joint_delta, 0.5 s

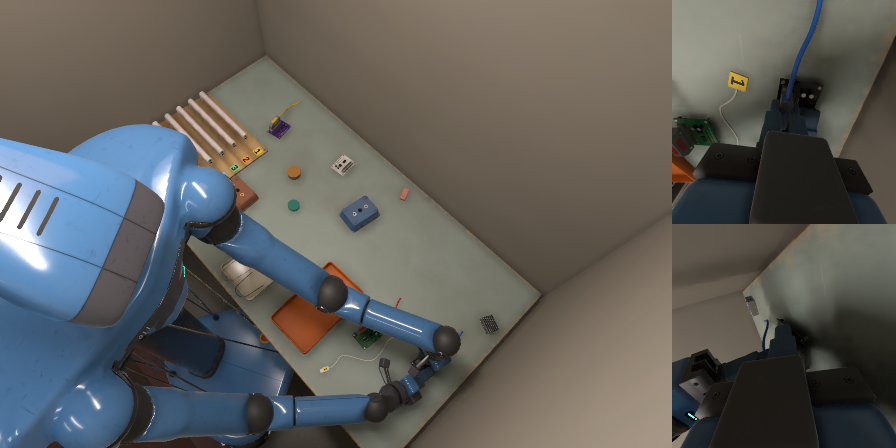R joints -21 28 56 48 -34 34, 694 118 21, 60 67 -45, -30 -34 -89, 0. L joints -5 46 51 2 -99 54, 672 153 41, -4 -4 -100, 75 -66 -1, 13. Torso joints 626. Base. Camera 472 -134 1416, -12 41 -90, 95 30 1

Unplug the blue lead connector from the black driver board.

R495511452489506496500 L510528457522498494487 B500500500
